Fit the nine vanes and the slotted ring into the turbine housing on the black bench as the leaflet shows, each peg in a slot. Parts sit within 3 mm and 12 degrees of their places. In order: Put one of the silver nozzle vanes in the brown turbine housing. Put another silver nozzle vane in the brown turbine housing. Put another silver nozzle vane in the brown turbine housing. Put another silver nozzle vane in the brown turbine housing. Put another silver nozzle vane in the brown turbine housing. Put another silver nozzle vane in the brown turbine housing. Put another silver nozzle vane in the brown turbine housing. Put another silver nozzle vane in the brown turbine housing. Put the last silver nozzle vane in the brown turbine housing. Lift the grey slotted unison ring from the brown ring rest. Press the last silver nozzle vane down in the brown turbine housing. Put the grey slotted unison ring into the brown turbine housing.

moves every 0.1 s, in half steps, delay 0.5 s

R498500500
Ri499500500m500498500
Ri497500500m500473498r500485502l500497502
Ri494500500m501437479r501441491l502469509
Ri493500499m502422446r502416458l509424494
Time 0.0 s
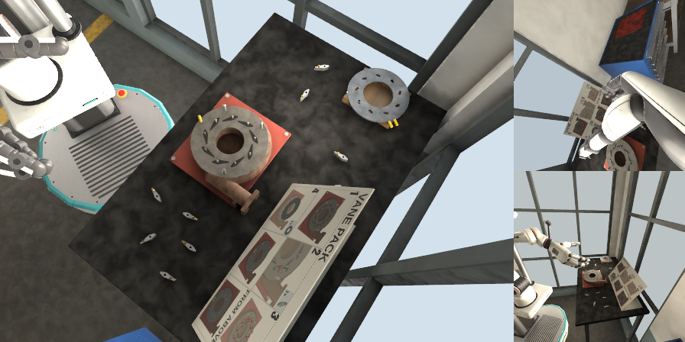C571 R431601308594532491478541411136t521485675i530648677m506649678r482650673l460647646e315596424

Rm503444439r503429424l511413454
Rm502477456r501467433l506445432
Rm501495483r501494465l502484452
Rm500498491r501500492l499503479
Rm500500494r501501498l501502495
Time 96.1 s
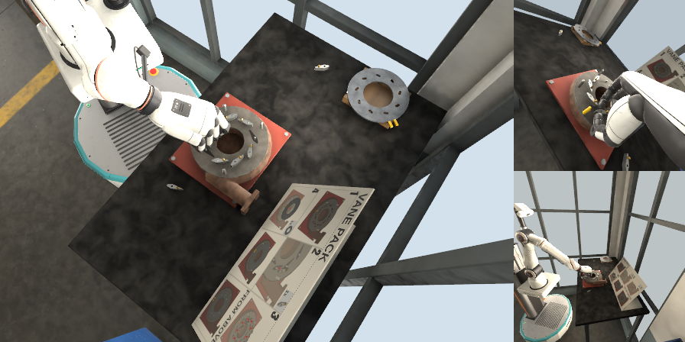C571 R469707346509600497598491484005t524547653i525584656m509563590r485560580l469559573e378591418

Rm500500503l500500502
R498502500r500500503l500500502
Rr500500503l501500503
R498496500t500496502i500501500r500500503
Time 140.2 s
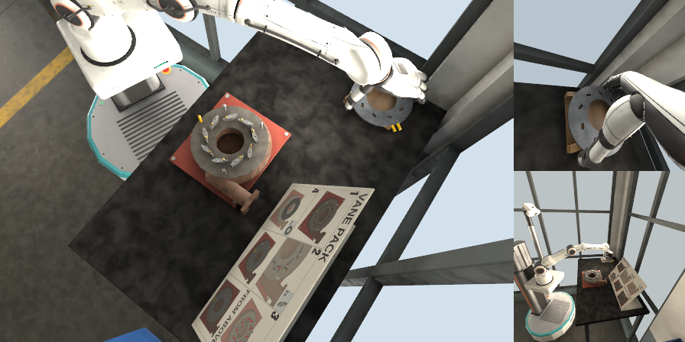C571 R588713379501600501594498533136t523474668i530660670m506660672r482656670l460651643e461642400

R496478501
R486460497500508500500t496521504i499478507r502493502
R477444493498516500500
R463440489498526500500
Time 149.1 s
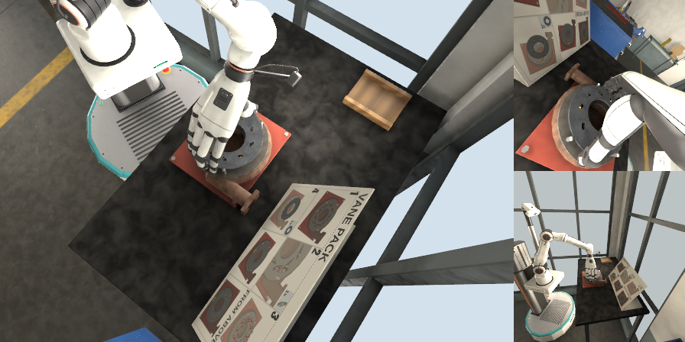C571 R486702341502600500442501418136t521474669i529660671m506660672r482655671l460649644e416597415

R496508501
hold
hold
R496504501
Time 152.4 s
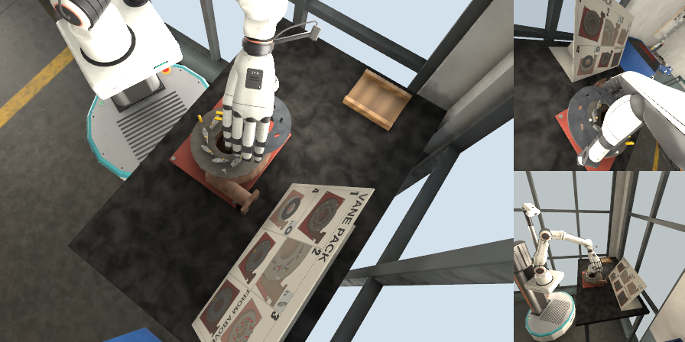C571 R507693349499600499492499400136t522474669i530659671m506660672r483655671l460649644e415595419

R542492516501468496500
R544492517500468498500
R544494517500468498500
R543494519500468498500
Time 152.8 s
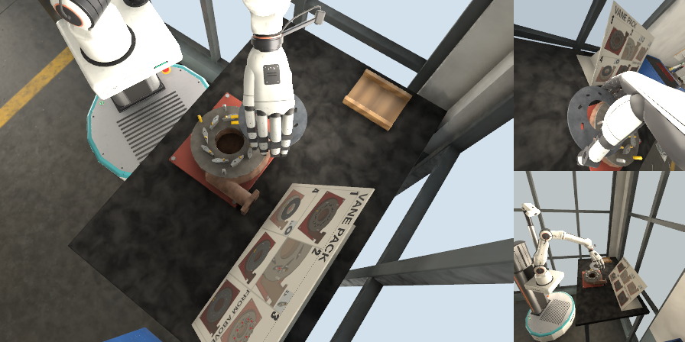C571 R517693353499600499517500402136t522474669i530659671m506660672r483655671l460649644e416596419

R542494516500468498500
R544492517501468496500
R544494517501468496500
R544496517501468496500
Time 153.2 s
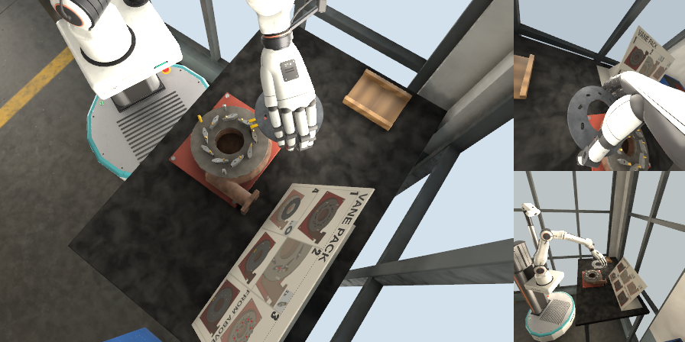C571 R526693356499600500539500408136t522474669i530659671m506660672r483655671l460649644e418596419

R542496514500468498500
R542496514500470498500
R544494517501470496500
R544494517501468496500
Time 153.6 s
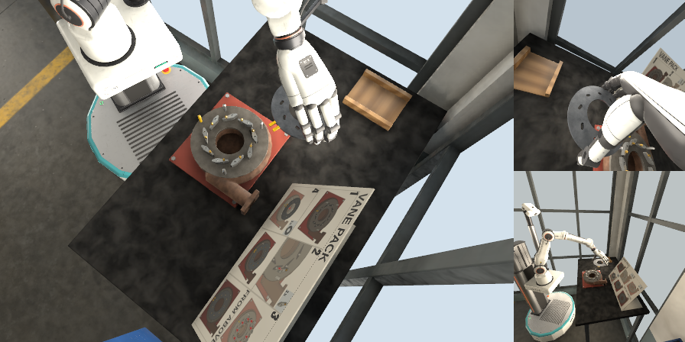C571 R538694361499600500563500423136t522474669i530659671m506660672r483655671l460649644e421598418

R544496515501468496500
R542498514501468496500
R542498514501468496500
R544496515500470498500
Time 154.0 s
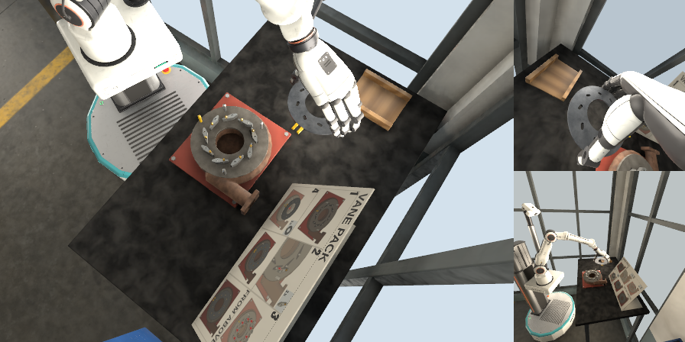C571 R547695364499600500578501438136t522474669i530659671m506660672r483655671l460649644e426600416

R544498517502470498500
R544500517503468496500t495516503m501491501
R544502515501468496500
R544502517500470498500
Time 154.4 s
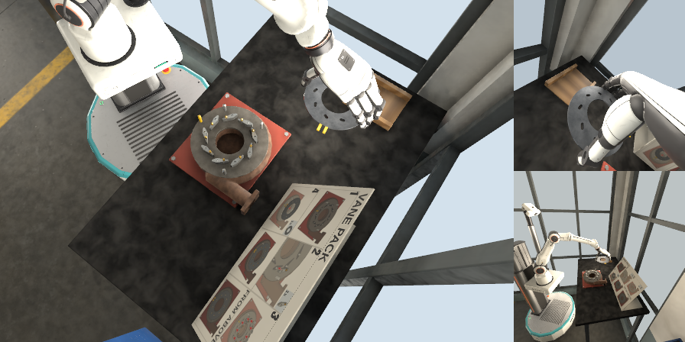C571 R558696369500600499593500463136t522474669i530659671m506660672r483655671l460649644e432605413

R543504519502470498500
R544506517503468496500
R544508515503468496500
R544510517502470498500
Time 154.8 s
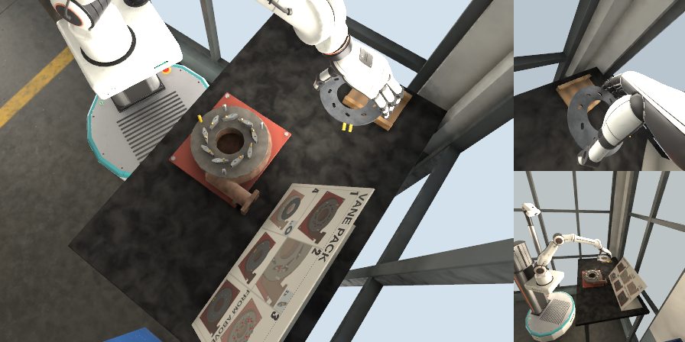C571 R568697373500600499599500488136t522474669i530659671m506660672r483655671l460649644e440612409

R541518518500472498500
R538524516501474496500
R524530511503482496500
R511532504502490498500
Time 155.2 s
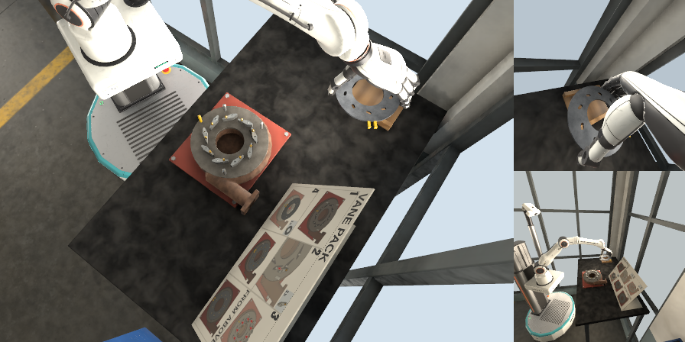C571 R577699376500600500600500510136t522474669i530659671m506660672r483655671l460649644e450623405

R502522502
R500508500
R496502501
R496506501
